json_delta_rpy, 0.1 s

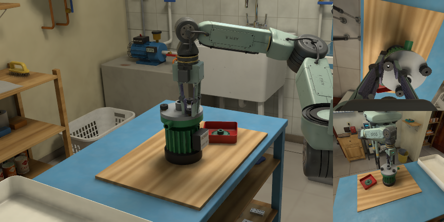R 650 -170 205, 0 0 -100, 100 4 0, 24. Base. Camera 170 943 676, 42 -83 -37, -90 -43 -6

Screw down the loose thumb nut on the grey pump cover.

{"arm": {"position": {"x": -0.4, "y": 0.3, "z": 0.0}, "rotation": {"roll": 0.2, "pitch": 0.0, "yaw": -6.7}, "grip": 0.29}}
